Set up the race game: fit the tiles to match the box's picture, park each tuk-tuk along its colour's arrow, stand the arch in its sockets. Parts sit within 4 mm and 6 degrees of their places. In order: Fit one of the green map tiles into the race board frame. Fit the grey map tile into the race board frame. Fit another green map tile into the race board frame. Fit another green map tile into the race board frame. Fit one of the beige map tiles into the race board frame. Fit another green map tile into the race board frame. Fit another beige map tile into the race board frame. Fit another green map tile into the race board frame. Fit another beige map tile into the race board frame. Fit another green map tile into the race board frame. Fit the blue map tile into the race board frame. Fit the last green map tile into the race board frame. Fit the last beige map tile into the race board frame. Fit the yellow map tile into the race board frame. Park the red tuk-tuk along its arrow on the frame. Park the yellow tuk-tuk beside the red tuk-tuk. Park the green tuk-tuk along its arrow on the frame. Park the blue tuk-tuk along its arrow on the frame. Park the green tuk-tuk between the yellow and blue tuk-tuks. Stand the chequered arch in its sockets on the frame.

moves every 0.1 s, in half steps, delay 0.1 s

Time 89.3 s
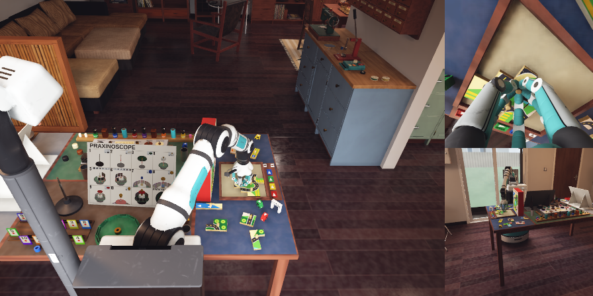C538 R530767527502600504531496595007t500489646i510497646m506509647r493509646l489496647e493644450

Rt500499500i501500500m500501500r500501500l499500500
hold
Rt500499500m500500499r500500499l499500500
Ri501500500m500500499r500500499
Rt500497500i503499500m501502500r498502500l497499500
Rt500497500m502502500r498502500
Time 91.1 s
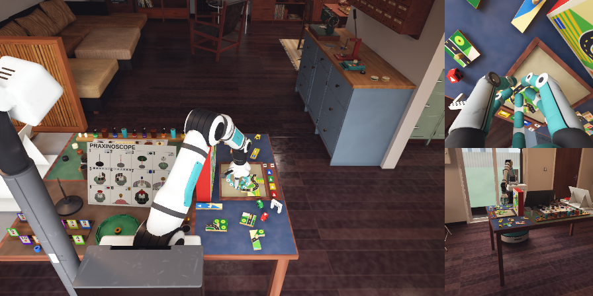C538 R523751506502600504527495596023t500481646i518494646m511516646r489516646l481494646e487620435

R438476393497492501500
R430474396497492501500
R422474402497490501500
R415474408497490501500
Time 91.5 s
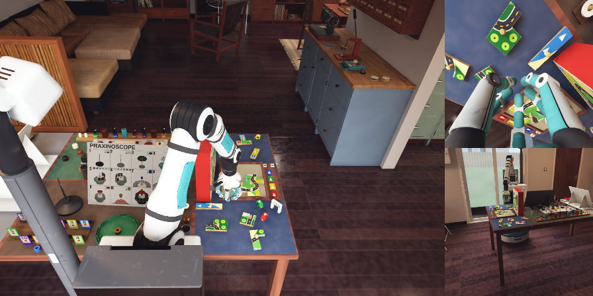C538 R510746483502600504522496597023t500481647i518494646m511516646r489516646l481494646e479606420

R411474414497492501500
R403474422497492501500
R398474431497492501500
R392474441497490501500
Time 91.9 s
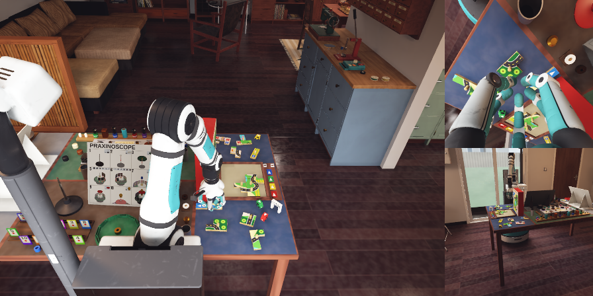C538 R491741465502600503515497599023t500481647i518494646m511516646r489516646l481494646e468597405

R387474455497490501500
R384474468497492503500
R384476479499492504500
R384478484499492504500
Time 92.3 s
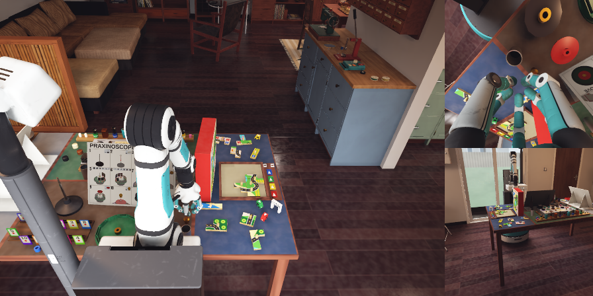C538 R467735455502600502509498600023t500481647i518494646m511516646r489516646l481494646e459593391

R389478483499492502500
R396480481499490502500
R405482481499490504500
R423486483497492503500
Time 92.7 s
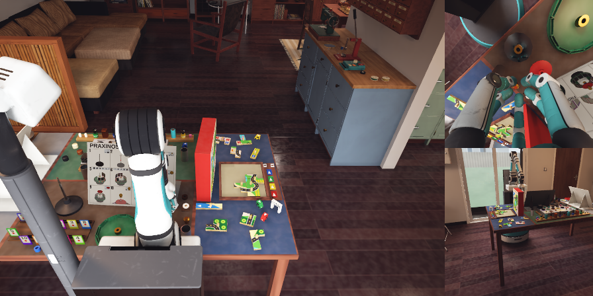C538 R443731451502600502502498600023t500481647i518494646m511516646r489516646l481494646e456592384

R443488487
R464492495499496502500
R482494497
R494496500
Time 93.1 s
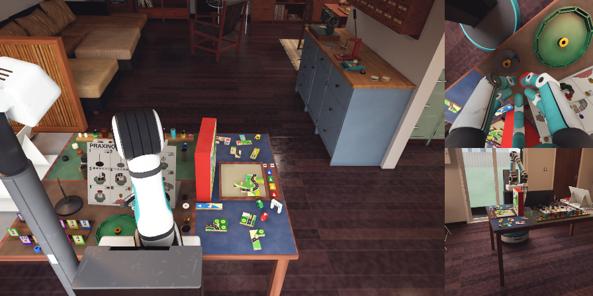C538 R430729448501600500498500600023t500481647i518494646m511516646r489516646l481494646e455592383

R498498499499500502500
hold
hold
hold
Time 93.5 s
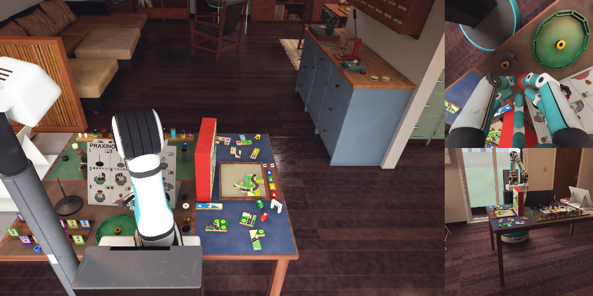C538 R429729448500600500497500600023t500481647i518494646m511516646r489516646l481494646e455592383

hold
R504500501
R506500502
hold
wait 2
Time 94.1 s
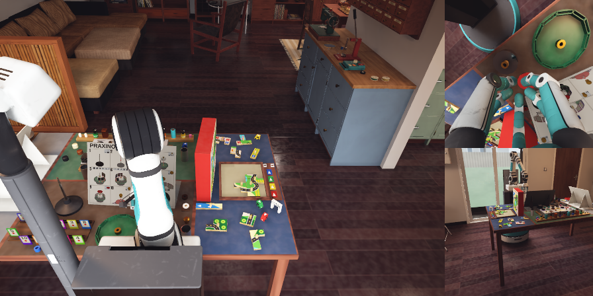C538 R429729449500600500497500600023t500481647i518494646m511516646r489516646l481494646e454592383

B500503500
B500513500
B500526500
B500539500
B500548501
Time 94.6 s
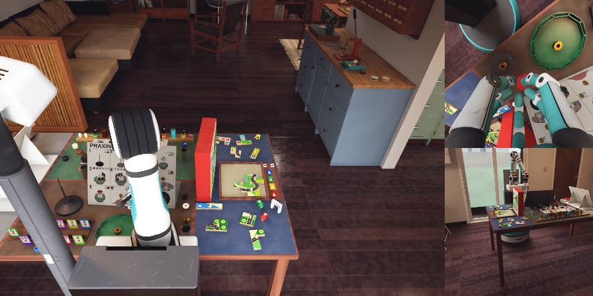C538 R425729449500600500497500600023t500481647i518494646m511516646r489516646l481494646e449592383

B500554501
B500555501
B500552500
B500546500
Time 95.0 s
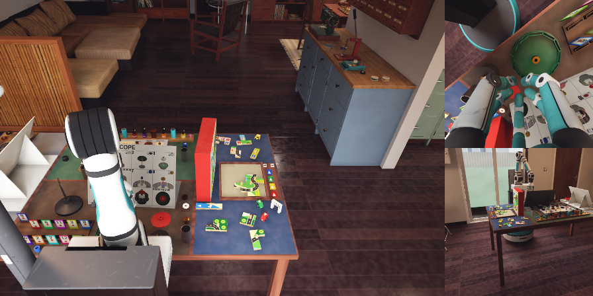C538 R402729448500600500497500600023t500481647i518494646m511516646r489516646l481494646e428592383

B500536500
B500524501
B500511501
hold
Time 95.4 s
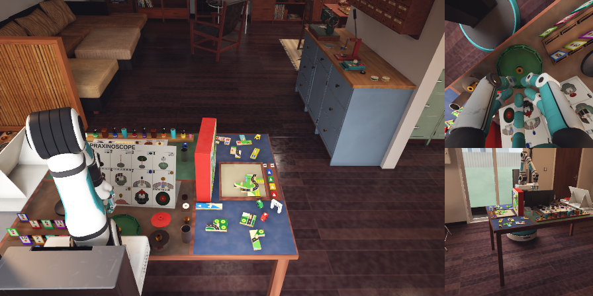C538 R386729448501600500497500600023t500481647i518494646m511516646r489516646l481494646e411592383

hold
hold
hold
hold
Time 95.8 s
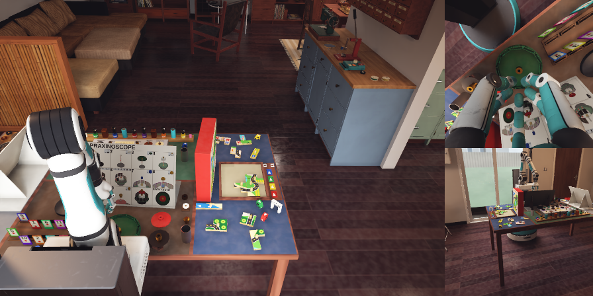C538 R386729448500600500497500600023t500481647i518494646m511516646r489516646l481494646e411592383

hold
hold
hold
R485500501
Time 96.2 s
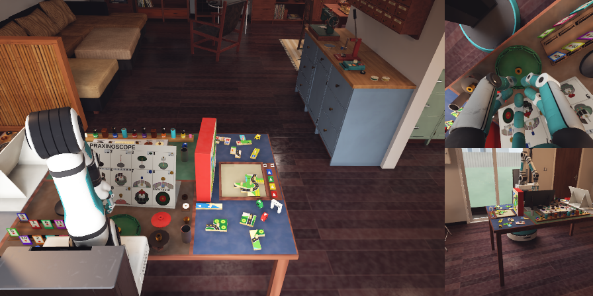C538 R385729448500600500497500600023t500481647i518494646m511516646r489516646l481494646e411592383

R461502500500498500500
R428506503500494500500
R400508503500492500500
R383508504499492502500
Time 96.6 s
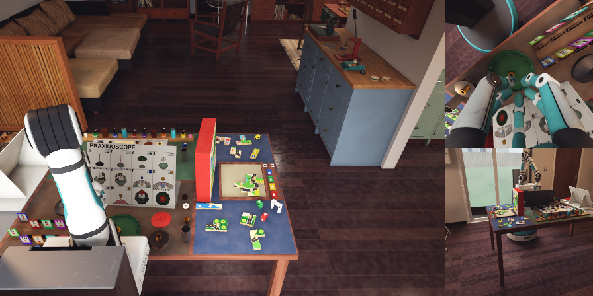C538 R374730449501600500494500600023t500481647i518494646m511516646r489516646l481494646e408593387

R376508504499490502500
R374508505499490502500
R374508505501490503500
R374510505501488503500
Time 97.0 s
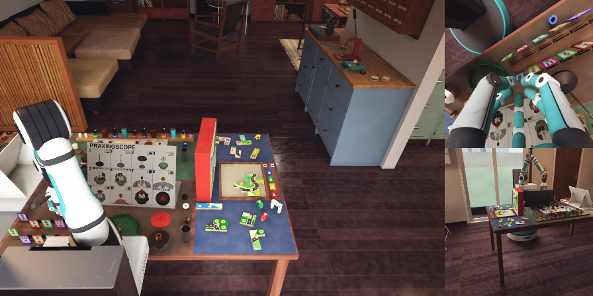C538 R348732450501600500488500599023t500481647i518494646m511516646r489516646l481494646e397596396

R373510503499488502500
R372508505499490502500
R374508505499490502500
R374508505501488503500
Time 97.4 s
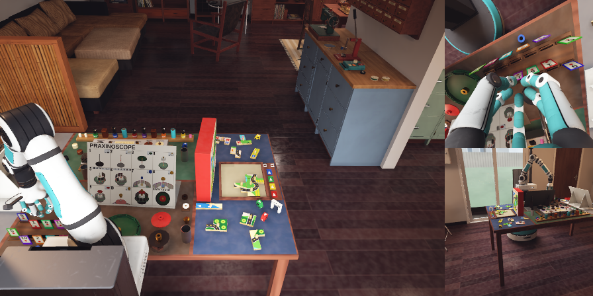C538 R320734452501600500480500598023t500481647i518494646m511516646r489516646l481494646e381602403

R375508503501488503500
R375508503501490503500
R375508503499490502500
R375508503499488502500
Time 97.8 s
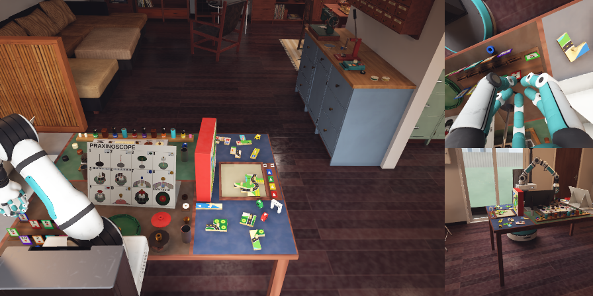C538 R293736453501600500472500596023t500481647i518494646m511516646r489516646l481494646e365613408

R376508504501488503500
R378508505501490503500
R383508504501492503500
R398516504
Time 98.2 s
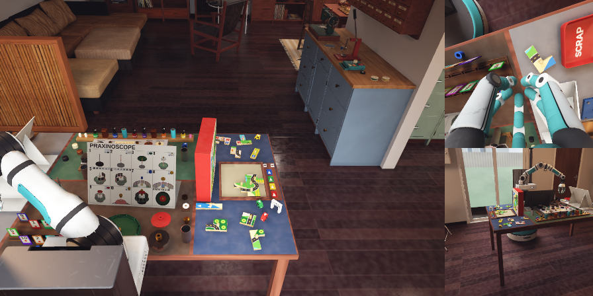C538 R266739455501600500464500593023t500481647i518494646m511516646r489516646l481494646e350629411

R418526503501496503500
R452550501
R483572500
R500572500
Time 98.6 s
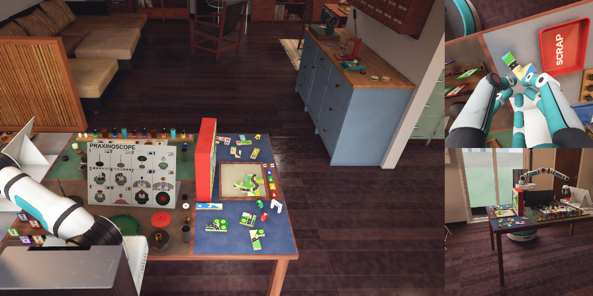C538 R251747456501600500462500592023t500481647i518494646m511516646r489516646l481494646e339649413

R503558499
R503538499
R503520499
R503506499
